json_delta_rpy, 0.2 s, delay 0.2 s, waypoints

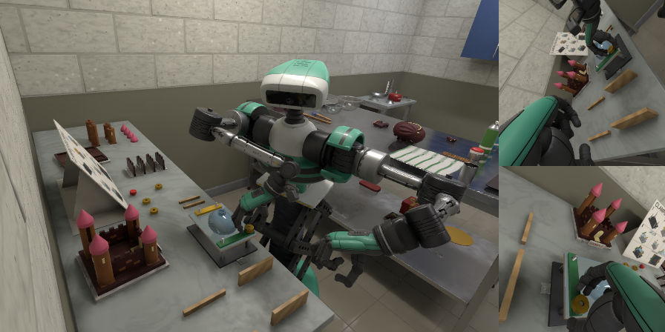R 402 79 90, 1 -1 -100, 73 -69 1, 41, tips 15 19 124, 24 75 125, 6 75 125, -10 40 66, -22 39 59. L 519 366 187, 39 -13 -91, -4 99 -16, 16, tips 17 -26 107, 17 -69 108, 6 -44 74, -10 -40 66, -21 -39 60. Base. Camera 987 482 658, -72 -53 -45, -61 79 7

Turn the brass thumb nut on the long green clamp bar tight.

{"right": {"position": {"x": -0.8, "y": 0.0, "z": 0.2}, "rotation": {"roll": -0.5, "pitch": 0.2, "yaw": 3.6}, "grip": 0.38, "thumb": {"thumb_x": 0.0, "thumb_y": 4.4, "thumb_z": -0.1}, "index": {"index_x": 0.0, "index_y": -0.9, "index_z": 0.0}, "middle": {"middle_x": 0.0, "middle_y": -2.0, "middle_z": 0.0}, "ring": {"ring_x": -0.1, "ring_y": 0.1, "ring_z": 0.3}, "little": {"little_x": 0.3, "little_y": 0.0, "little_z": -0.1}}, "left": {"position": {"x": -0.3, "y": 0.0, "z": 0.4}, "rotation": {"roll": 0.9, "pitch": -0.2, "yaw": -0.1}, "thumb": {"thumb_x": -0.1, "thumb_y": 0.8, "thumb_z": 0.1}, "index": {"index_x": -0.2, "index_y": 0.0, "index_z": -0.1}, "middle": {"middle_x": 0.0, "middle_y": -0.1, "middle_z": -0.8}, "ring": {"ring_x": -0.1, "ring_y": 0.2, "ring_z": -0.3}, "little": {"little_x": -0.4, "little_y": -0.4, "little_z": -0.6}}, "base": {"forward": -0.2, "left": -0.1, "turn_left": 0.0}}
